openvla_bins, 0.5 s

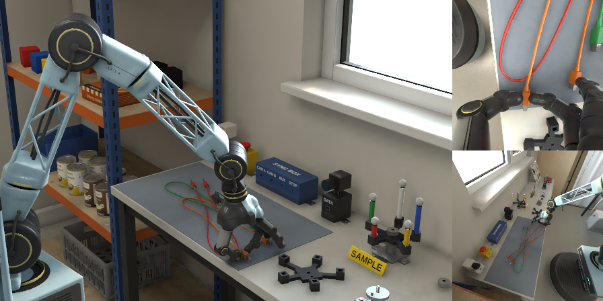R 48 270 1859, 14 88 46, 80 -37 47, 8, tips 0 -20 158, 30 99 174, 0 11 160, -30 98 175. Camera 1688, 0 -93 -37

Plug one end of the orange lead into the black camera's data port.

128 125 127 132 129 124 0 128 128 128 128 128 128 128 128 128 128 128 128
